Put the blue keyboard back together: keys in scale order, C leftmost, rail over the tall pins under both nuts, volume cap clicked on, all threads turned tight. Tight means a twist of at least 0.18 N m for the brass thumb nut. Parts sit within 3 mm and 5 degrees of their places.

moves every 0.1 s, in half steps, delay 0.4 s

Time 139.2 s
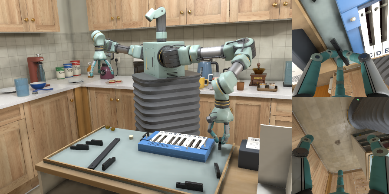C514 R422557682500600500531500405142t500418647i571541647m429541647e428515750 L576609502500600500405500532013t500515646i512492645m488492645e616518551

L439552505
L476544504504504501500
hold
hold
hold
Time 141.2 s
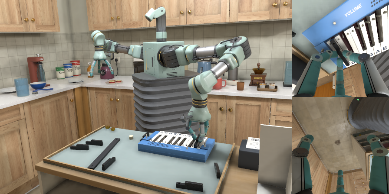C514 R422557682500600500531500405142t500418647i571541647m429541647e429515750 L553608504501599512410496544012t500515646i511492645m489492645e603517534

L503508505485500508500
L503506505487500507500t500497499i498502499m501502499
Lt500501500i499500500m499500500
L503498503t500502500i501499500m498499500
Lt500503500i503499500m497499500
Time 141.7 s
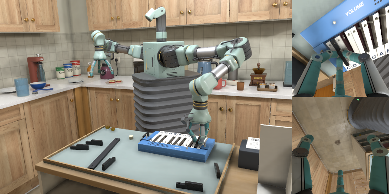C514 R422557682500600500531500405142t500418647i571541647m429541647e429515750 L553611504499600507410496544012t500515646i511492645m490491645e604518535

Li503499500
L500496502m498499500
Lt500501500i501500501m498500501
Lt500501500i502500501m497500501
Li502500501
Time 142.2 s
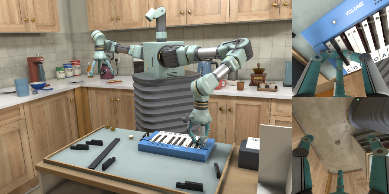C514 R422557682500600500531500405142t500418647i571541647m429541647e429515750 L553612504496600502410495544015t500517647i512491645m488491645e607519538

L502496501t500501500i502500501m498500501e502506501
hold
hold
Li501500500m499500500
hold
hold
